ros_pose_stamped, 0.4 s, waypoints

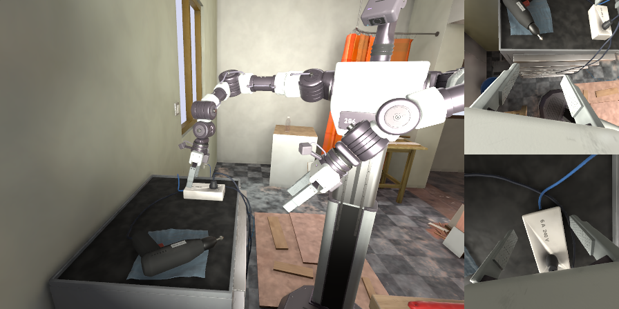R 322 -616 1038, 10 -22 -97, -90 -43 0, 104. L 494 -145 1160, 11 -63 -77, -98 -18 0, 80. Camera 1059 -3 1463, -83 -47 -31, -50 87 2
right_pose: {position: {x: 0.3216, y: -0.6160, z: 1.0380}, orientation: {x: 0.841, y: -0.528, z: 0.103, w: 0.065}}
right_gripper: {position: 0.1036}
left_pose: {position: {x: 0.4936, y: -0.1449, z: 1.1598}, orientation: {x: 0.724, y: -0.600, z: 0.260, w: 0.218}}
left_gripper: {position: 0.0804}

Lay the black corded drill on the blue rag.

right_pose: {position: {x: 0.3206, y: -0.6175, z: 0.9884}, orientation: {x: 0.841, y: -0.528, z: 0.104, w: 0.065}}
left_pose: {position: {x: 0.4940, y: -0.1450, z: 1.1596}, orientation: {x: 0.724, y: -0.600, z: 0.260, w: 0.218}}
